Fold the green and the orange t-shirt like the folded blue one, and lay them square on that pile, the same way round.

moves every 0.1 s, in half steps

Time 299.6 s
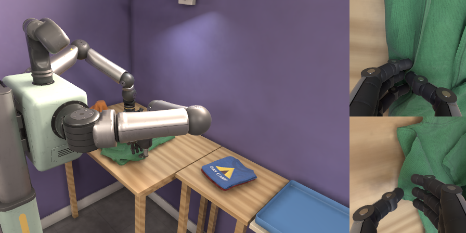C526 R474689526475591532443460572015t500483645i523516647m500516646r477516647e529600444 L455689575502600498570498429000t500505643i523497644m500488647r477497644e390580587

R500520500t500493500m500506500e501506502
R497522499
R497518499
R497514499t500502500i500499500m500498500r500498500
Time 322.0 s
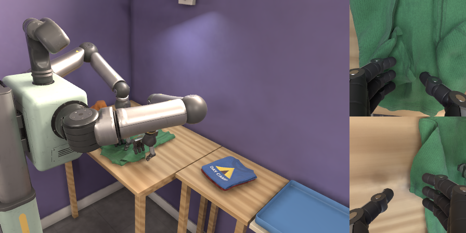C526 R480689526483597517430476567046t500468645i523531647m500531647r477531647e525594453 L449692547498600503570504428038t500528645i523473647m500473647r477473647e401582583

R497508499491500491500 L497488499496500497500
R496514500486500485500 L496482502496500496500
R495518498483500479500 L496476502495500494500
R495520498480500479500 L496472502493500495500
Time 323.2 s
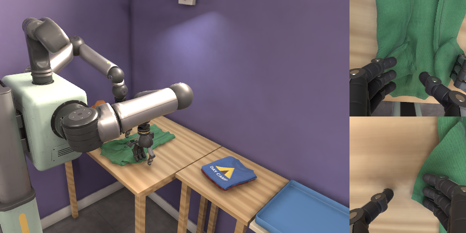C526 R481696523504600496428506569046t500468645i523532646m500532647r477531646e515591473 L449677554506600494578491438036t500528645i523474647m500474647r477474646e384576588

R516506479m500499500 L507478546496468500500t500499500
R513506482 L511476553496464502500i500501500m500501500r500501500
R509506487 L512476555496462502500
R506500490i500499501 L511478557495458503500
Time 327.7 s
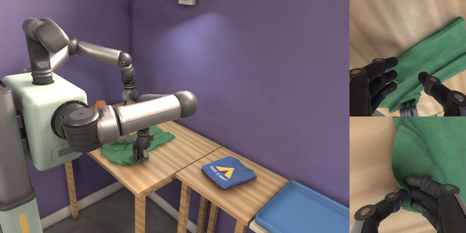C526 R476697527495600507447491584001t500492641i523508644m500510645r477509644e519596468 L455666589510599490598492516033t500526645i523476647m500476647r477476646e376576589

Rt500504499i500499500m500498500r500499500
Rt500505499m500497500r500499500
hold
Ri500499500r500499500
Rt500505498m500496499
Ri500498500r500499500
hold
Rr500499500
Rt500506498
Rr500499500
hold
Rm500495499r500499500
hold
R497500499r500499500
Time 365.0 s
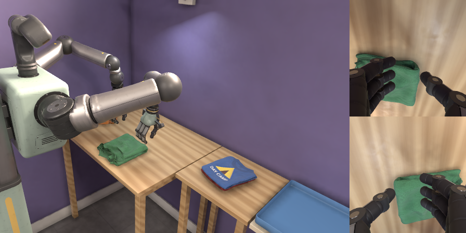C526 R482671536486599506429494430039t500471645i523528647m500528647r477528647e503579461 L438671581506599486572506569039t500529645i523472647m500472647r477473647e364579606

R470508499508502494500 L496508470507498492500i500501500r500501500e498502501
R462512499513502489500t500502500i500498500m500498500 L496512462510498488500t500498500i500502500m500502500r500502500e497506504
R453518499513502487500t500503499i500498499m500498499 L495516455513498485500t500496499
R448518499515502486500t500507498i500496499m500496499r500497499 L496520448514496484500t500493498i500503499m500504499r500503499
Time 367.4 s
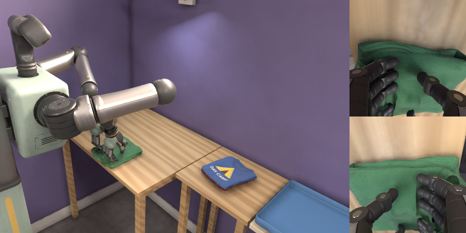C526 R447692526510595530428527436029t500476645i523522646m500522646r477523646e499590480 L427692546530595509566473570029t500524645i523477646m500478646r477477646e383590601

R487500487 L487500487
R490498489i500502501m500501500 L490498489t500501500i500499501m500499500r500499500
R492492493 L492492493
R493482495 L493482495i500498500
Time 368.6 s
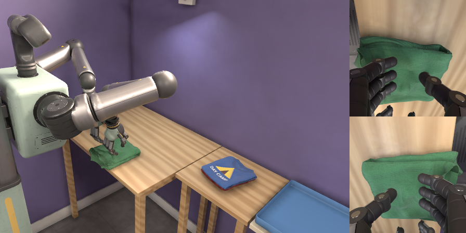C526 R449681526506597525428522434035t500473645i523525647m500526647r477525646e500581474 L428681548525597506568478570035t500527645i523474647m500474647r477475646e378582601

R547494535485498510500m500501500r500502500 L536494545490502516500e470502515
R551494539483498511500i500502500m500501500 L539494552488502517500t500502500i500498500m500498500r500498500
R556494541483498511500t500498500m500502500 L543494555489502519500m500499500
R559494542482496513500r500501500 L544494556487502520500m500498500r500498500
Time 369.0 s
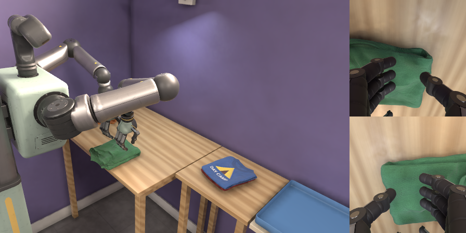C526 R460680535497599512427506431038t500472645i523527647m500527647r477527647e502582470 L436680560512599497571494570039t500529645i523473647m500473647r477473646e373582604

R556496541482496513500i500502500r500502500 L545496554487504520500t500501500m500499500
R555496539483498511500t500499500m500501500 L542496553488502517500t500502500i500498500m500498500r500498500
R548496534484498508500t500498500m500502500r500502500e482496540 L536496545492502515500
R539496529486498507500i500501500e480494541 L530496538494502514500
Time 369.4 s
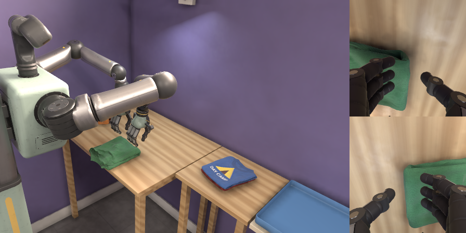C526 R471680543488599499429491430041t500470645i523528647m500528647r477529647e499582476 L445680571499599488572509569042t500530645i523471647m500471647r477471646e378583601

R528496520491500504500t500498500i500502500m500502500r500502500 L521498525496502509500t500502500m500499500r500499500
R517498512495500503500r500501500 L513498516496500506500t500501500r500499500
R507498505
L500498500
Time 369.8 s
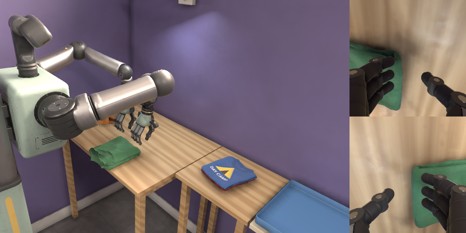C526 R475679546485599495430486430043t500469645i523530647m500530647r477530647e497582481 L448679574494599485572514568043t500531645i523471647m500471647r477470647e383583599

hold
hold
R495504494500500500500i500499500 L496504493
R488510490499500503500 L491510487498500501500i500501500m500501500
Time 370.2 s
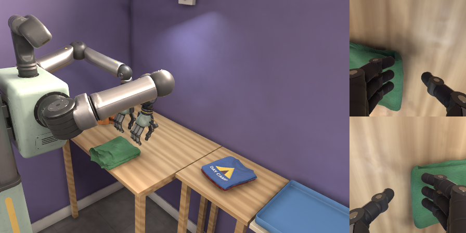C526 R474680545485599495430486430044t500469645i523530647m500530647r477530647e497582480 L447680573494599485572514568043t500531645i523471647m500470647r477470647e383584599

R484516486497500504500t500501500m500499500r500499500 L487516479t500499500r500501500
R481520485i500499500 L487520478497500504500e508508498
R481524485496500502500 L487524478
R484524486m500499500 L487524479
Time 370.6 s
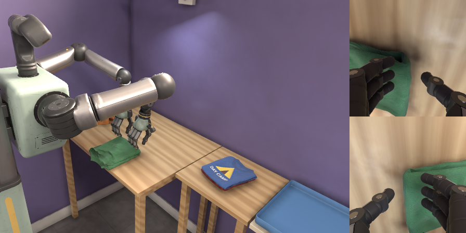C526 R471685542483598493430483431042t500469645i523529647m500529647r477529647e498585480 L445685568492598484571517568042t500531645i523471647m500471647r477471647e384586599

R489524492 L491524487
R493524495 L495522494
R494526496 L496524496
R495526498t500501500i500499500 L496526496i500501500
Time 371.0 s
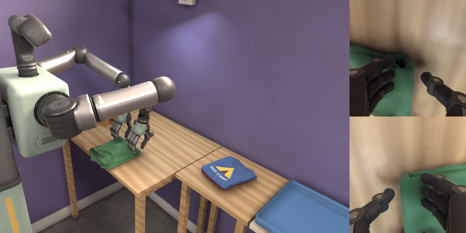C526 R469691541483598493430483431042t500469645i523529647m500529647r477529647e498589481 L444691567492598484571517568042t500531645i523472647m500471647r477471647e384589600

R496524497r500499500 L496526497r500501500
R496522497 L496522497
R496516497 L496518496
R496512496t500502500i500497500m500498500r500498500 L496512497t500499500i500502500m500502500r500501500
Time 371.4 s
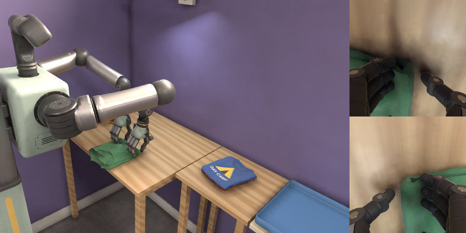C526 R469695541483598493430483431041t500470645i523528647m500529647r477528647e498592482 L444695567493598484571517568041t500530645i523472647m500471647r477472646e385592600

R496506496i500498500m500499500r500499500 L496508496m500501500
R495506494t500506499i500496499m500497500r500497500 L493508495498502501500t500496499i500503499m500503499r500502499
R495506494t500510498i500495499m500495499r500495499 L493508495t500491498i500505498m500505499r500505499
R494508492499500503500t500510498 L490508494
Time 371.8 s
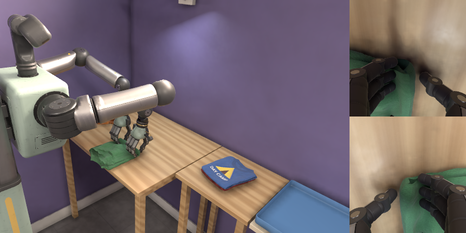C526 R468695541484598493430483431032t500476644i523524646m500525646r477525646e499592482 L443695566493598484572516568035t500526643i523476646m500474646r477475646e385593600

R494506492t500511497i500494499m500494499r500494499 L490508494t500490498i500505499m500505499r500505499
R494504492t500506498 L492506493t500494499m500504500r500504500
R493504495t500508498i500494499m500495499r500494499 L492506493t500493499i500505500m500505500r500505500
R493504495t500507499i500494499m500495500r500495499 L491504496t500493499i500505500m500505500r500505500
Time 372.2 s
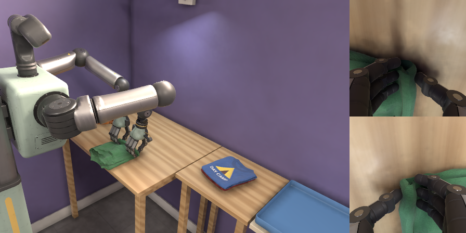C526 R467696539483598493430483431018t500484642i523519645m500520645r477519645e499593481 L442696565493598483572517567021t500518642i523481645m500479645r477480645e385593600

R495504494 L491504496i500505500m500505500r500504500
R495504494t500505499i500496499m500496500r500496500 L493506495t500494499i500504499m500505500r500504500
R495504494t500504499i500496499m500496500r500496500 L493506495t500495499i500504499r500504500
R495504494t500504499m500496500r500496500 L493506495t500495499i500504499m500504500
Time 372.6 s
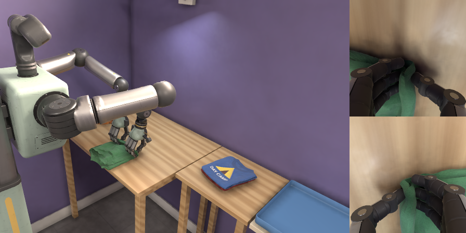C526 R466696539483598493430483431011t500488641i523514644m500516644r477515645e499593481 L441696564493598483572517567012t500513641i523486645m500483644r477484645e384593601

R495504494t500504499i500497500 L493506495m500504500r500503500
R495506494i500497500m500497500r500497500 L493506495t500496499i500503500r500503500
R495506494t500504499m500497500 L493506495t500496499m500504500
R495506494i500498500m500496500r500498500 L493508495t500495499i500502500r500502500
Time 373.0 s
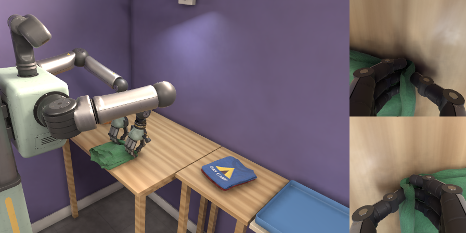C526 R466696538483598493430483431007t500489641i523512644m500514644r477513644e500593480 L441696564493598483572517567010t500512641i523489644m500485644r477487644e384593601

Rt500504499i500498500r500498500 Lr500502500
L494506496
Rt500505499m500497500 Li500501500m500504500r500502500
Ri500498500r500498500
Lt500495498i500501500
Rm500496500 Li500501500
Rt500505499r500498500 Lt500494498r500502500
Li500501500m500504500
Rt500506498i500498499
Rm500495500r500497500 Lm500505500
Rm500495499r500497499 Li500501500
R497506495t500507498
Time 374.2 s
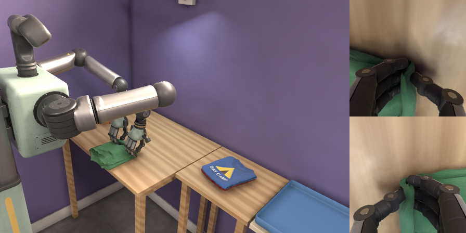C526 R466696538482598493430483431006t500490642i523509644m500513645r477511645e500593480 L440696563493598483572517567008t500512642i523491644m500486645r477489645e384593601

R497502495r500497499 L495504498r500502500
R498496496 L497498499
R499486498501500497500m500494499 L498488501502498499500i500501500m500505499
R502476499i500498500r500497499 L498478501t500493498r500502499
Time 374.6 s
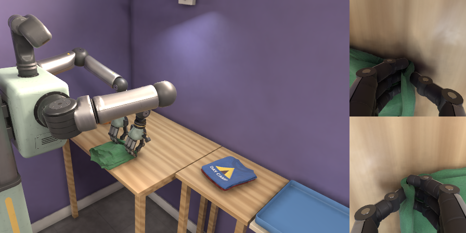C526 R466695538483598493430483431007t500490643i523508644m500515646r477511645e500592480 L440694564493598483571517568008t500511642i523492644m500486646r477489645e383592601

R502466499503500496500t500507497m500493498 L498468501504500498500r500503499
R501462502i500498500 L501462502
R502460504i500498500m500492498r500496499e497470495 L502460504504500498500i500502499m500506498
R504462503502500499500 L502460504503500496500
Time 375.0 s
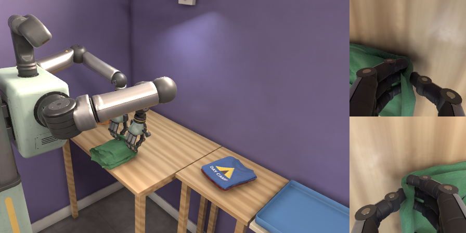C526 R466687538484599495430485430006t500491643i523507645m500514646r477510645e500587478 L441687564494599485572515568007t500510642i523491645m500486646r477489645e382588601

R504462503503500496500t500507497 L504460503i500503499r500503499e494472496
R504460503503500496500 L504460504501500497500t500494498
R504456503503502496500t500508497i500498499 L504458504503500496500
R506454504504502498500 L505454506504498496500
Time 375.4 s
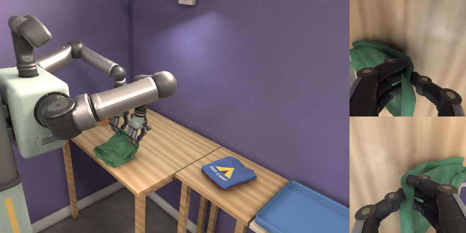C526 R467678539487599497429488430006t500490643i523507645m500514647r477509645e499581476 L442678565496599487572512568007t500510642i523492645m500486646r477489645e379582601

R507452505505500497500 L505452506504498496500t500493497m500507498
R508450507504500496500m500492497 L508450507503500496500
R508448507504500496500r500496499 L509448509503500496500
R509450509504500496500 L509450509504500494500e490460489
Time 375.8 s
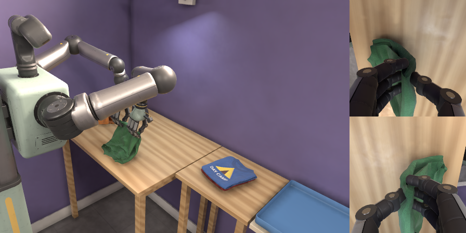C526 R469668541489599500429493430006t500491643i523506644m500514647r477509645e498576473 L444668567500599489572508569007t500510643i523492645m500486646r477489645e377576600

R509452509504502496500 L509450509504500494500e490450485
R509450509506502495500e487460491 L509450509506500495500e491458487
R511454508506500495500e481452489 L509452509505498493500e491472491
R511456508506500495500e485462492 L509456509504498494500e492478493
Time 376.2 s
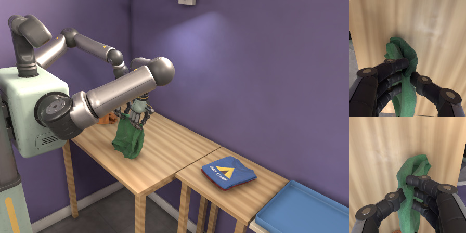C526 R472658543493600505428498430006t500490643i523506644m500514646r477509645e496567471 L446658570504600493572502570007t500510643i523492645m500486646r477489645e374567597

R511456513506500495500 L511456513505500493500
R513456513507500492500m500492498 L514456515507500492500
R516456514509502491500 L517456516509500491500
R517454516511502490500t500509496 L517456516509498491500r500504499
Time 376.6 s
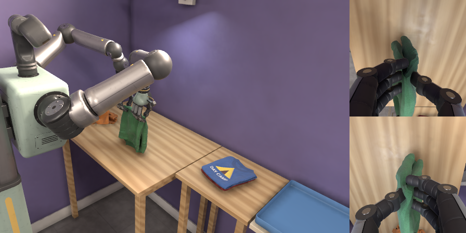C526 R475648547498599510428506431006t500490643i523506644m500514647r477509645e494562469 L450648573510599498572494570006t500510643i523492645m500486646r477489645e372562596

R520456517511502490500i500498500 L520454517510498488500
R521454519510502488500 L521454521512498487500
R521456521512502487500m500491497 L521456521512498487500
R521458521512500487500 L521458519513500489500
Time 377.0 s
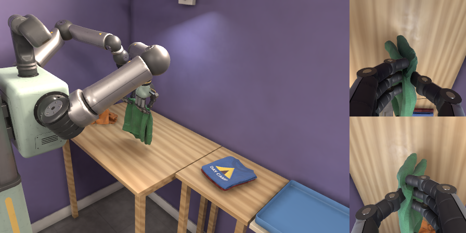C526 R480639551506598518428517433006t500490643i523506645m500514647r477509645e492558467 L455639578518598506569483570006t500511643i523492645m500487646r477490645e370558594

R520460517510500488500 L518460518511500490500
R517464516510502488500 L518464518511498490500
R514470515509502491500r500496499e488486499 L514470515509498491500
R511476513507502492500 L513476512507498492500
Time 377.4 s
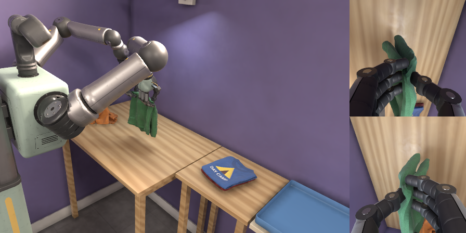C526 R484631555514596525429527435006t500490643i523505645m500514647r477509645e490554466 L459631582525596513568473568006t500511643i523492645m500487646r477490645e370555591

R508482507 L509484509
R504488504503500496500 L504488504503500496500
R503494501 L501494502e500494496
R499496498502500499500
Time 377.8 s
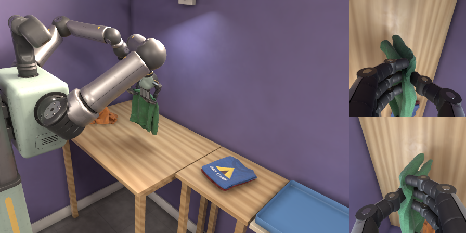C526 R486629557517595527430531436006t500490643i523505645m500514647r477508646e489553466 L461629584528595516567469568006t500511643i523492645m500487646r477490645e369553591

R498498496
hold
hold
hold
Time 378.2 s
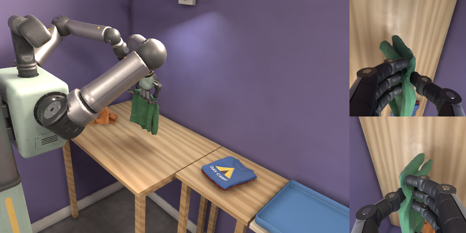C526 R486629557517595528430531436006t500490643i523505645m500514647r477508646e489553465 L461629583528595516567469568006t500511643i523492645m500487646r477490645e369553590

hold
hold
hold
hold
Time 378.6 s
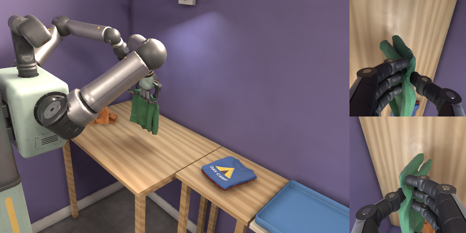C526 R486629557517595528430531436006t500490643i523505645m500514647r477508646e489553465 L461629583528595516567469568006t500511643i523492645m500487646r477490645e369553590

hold
hold
hold
hold
hold
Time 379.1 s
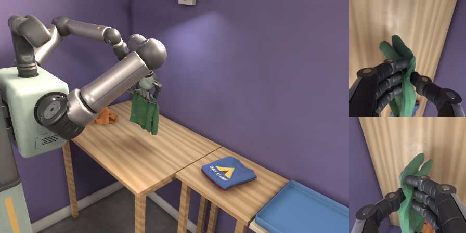C526 R486629557517595528430531436006t500490643i523505645m500514647r477508646e489553465 L461629584528595516567469568006t500511643i523492645m500487646r477490645e369553590

B500496499
B500486498
B500473496
B500460493
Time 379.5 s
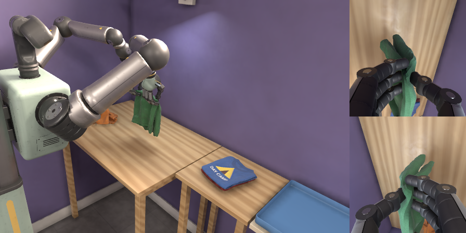C526 R491629551517595527430531436006t500490643i523505645m500514647r477508646e493553461 L466629578528595515567469568006t500511643i523492645m500487646r477490645e374553586

R507500487 B500449491
B501442490
B501439490
B500439489
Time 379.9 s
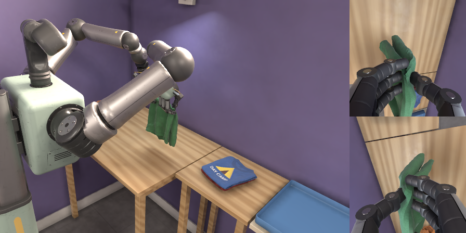C526 R513629528518595527427531439006t500490643i523505645m500514647r477508646e509553439 L488629556528595515569469565006t500511643i523492645m500487646r477490645e394553569

B500442490
B500448491
B501458493
B500469494
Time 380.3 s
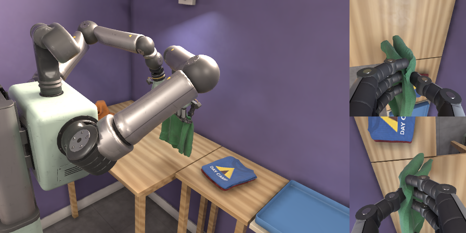C526 R529629508518595527426531441006t500490643i523505645m500514647r477508646e524553419 L506629537528595514571469563006t500511643i523492645m500487646r477490645e413553552

B500482496
B501491498
B503489496
B505475492
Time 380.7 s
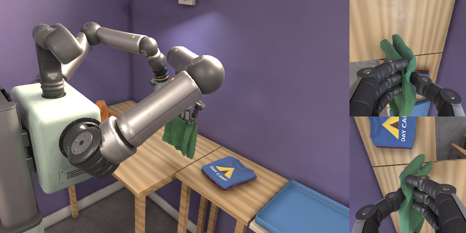C526 R532629505519595526425531441006t500490643i523505645m500514647r477508646e529553414 L509629534529595513571469563006t500511643i523492645m500487646r477490645e418553547

B507460487
B509449483
B510444481
B510443481
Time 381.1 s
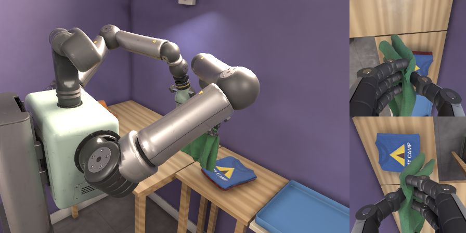C526 R556629482520595526422531445006t500490643i523505645m500514647r477508646e544553394 L534629511529595512575470559006t500511643i523492645m500487646r477490645e441553533

B509451484
B507460487
B504474491
B502488496
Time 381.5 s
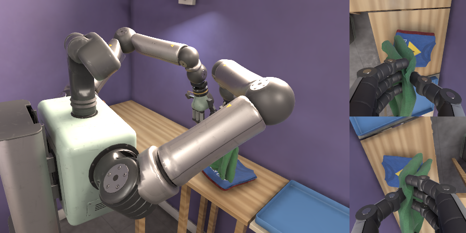C526 R569629467521595525420531448006t500490643i523505645m500514647r477508646e556553378 L548629497530595511577469556006t500511643i523492645m500487646r477490645e458553520

hold
hold
hold
hold
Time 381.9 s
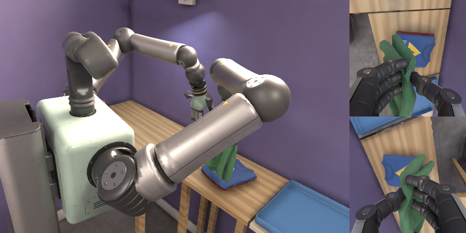C526 R567629468521595524421531448006t500490643i523505645m500514647r477508646e556553377 L547629499530595511577469557006t500511643i523492645m500487646r477490645e458553520

hold
hold
hold
hold
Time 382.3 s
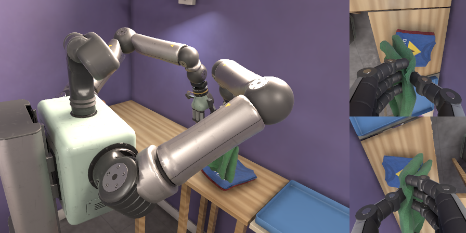C526 R568629467521595525420531448006t500490643i523505645m500514647r477508646e556553377 L548629498530595511577469556006t500511643i523492645m500487646r477490645e459553520

hold
hold
hold
hold
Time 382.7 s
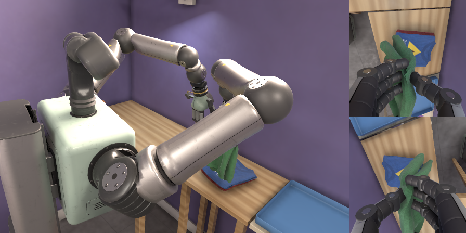C526 R568629468521595524420531448006t500490643i523505645m500514647r477508646e556553377 L548629498530595511577469556006t500511643i523492645m500487646r477490645e459553520

hold
hold
hold
hold
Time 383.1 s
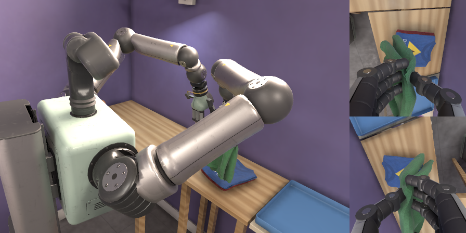C526 R568629468521595524420531448006t500490643i523505645m500514647r477508646e556553377 L548629498530595511577469556006t500511643i523492645m500487646r477490645e459553520

hold
hold
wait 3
R504498503 L504498503
R513498509 L512500510
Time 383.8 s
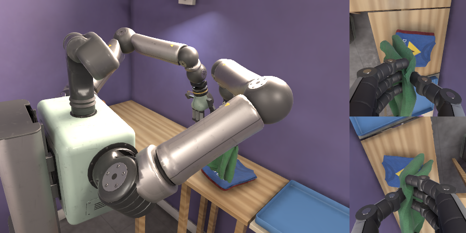C526 R569629468521595525420531448006t500490643i523505645m500514647r477508646e556553377 L548629498530595511577469556006t500511643i523492645m500487646r477490645e459553520

R525500519 L523500520
R536502527501502497500 L537502529501500497500
R547502535 L546502538503500496500
R554500540503500496500 L552502541
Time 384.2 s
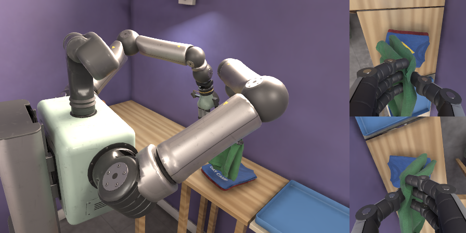C526 R576629474522595524420532449006t500490643i523505645m500514647r477508646e556555383 L556629505531594511576468556006t500511643i523492645m500487646r477490645e463555518

R559500546503500496500 L559502546503502496500
R564502548503502496500 L564502551
R568502551503502496500 L567502554503500496500
R571502552504502494500 L569504553504500496500
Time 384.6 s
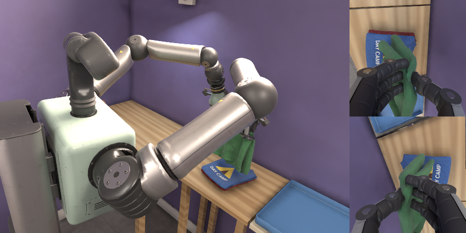C526 R591630485523594526420533450006t500490643i523505645m500514647r477508646e555559395 L570630516532594512576467555006t500511643i523492645m500487646r477490645e472559514

R568502551 L566504552504500494500
R564502548502502495500 L564504551
R562502547504502494500 L560504548503500496500
R557504543 L555504544504500496500
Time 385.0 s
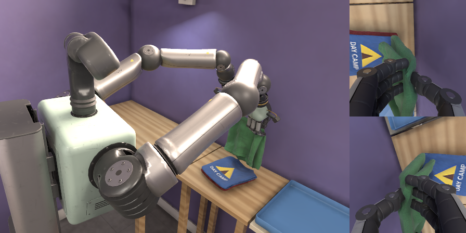C526 R605632497526593527421536451006t500490643i523505645m500513647r477508646e550566411 L585632527534593513576464555006t500511643i523492645m500487646r477490645e485567504

R551504535504502496500e462552581 L547504537504500494500e558552442
R539502529504502494500 L539504529504500494500
R525500519504502494500 L525502519504500494500
R511504513 L514504511504500496500
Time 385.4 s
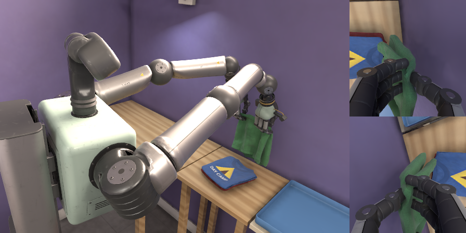C526 R615633504528592528421539452006t500490643i523505645m500513647r477508646e542576425 L595634534537592515575461554006t500511643i523492645m500487646r477490645e495577494

R503512501503500496500 L501512506503500496500
R495520494503500496500 L492520497503500496500
R492524488503502496500 L486524494
R487528487 L482528491501500497500
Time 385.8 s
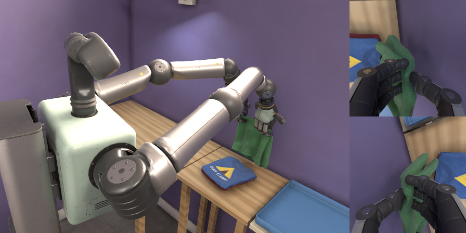C526 R615637504531590530422542453006t500490643i523505645m500513647r477508646e545576422 L595637535539591516574458553006t500511643i523492645m500487646r477490645e493577498

R485530487503500496500 L482532491501500497500
R483530488503500496500 L482532491503500496500
R482530487503500496500 L480532487503500496500
R479532484503500496500 L478530487503498496500
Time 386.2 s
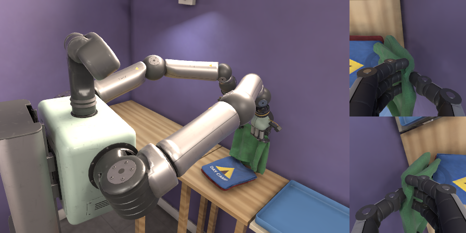C526 R612644502533589531423545454006t500490643i523505645m500513647r477508646e552574413 L592644533541589518573456552006t500511643i523492645m500487646r477490645e487575508

R476530483503500496500 L475528486502498495500
R474530484504502496500 L474530484502500495500
R471530483504502496500 L472532485504500494500
R470530481504500496500 L471530483504500494500
